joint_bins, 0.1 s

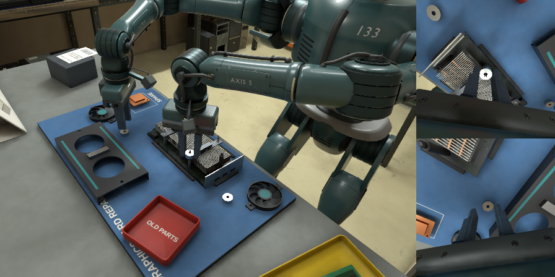R joints 96 56 -101 88 -86 84 -97, 504 -331 55, 0 1 -100, 77 63 0, 31. L joints 98 -9 -101 63 102 -83 -77, 466 -115 68, 0 0 -100, 53 -85 0, 22. Torso joints 299. Base. Camera 833 283 544, -57 -53 -63, -71 70 5

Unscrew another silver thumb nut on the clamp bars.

130 131 128 132 128 129 173 72 130 128 125 128 132 130 173 0 128 128 128 128
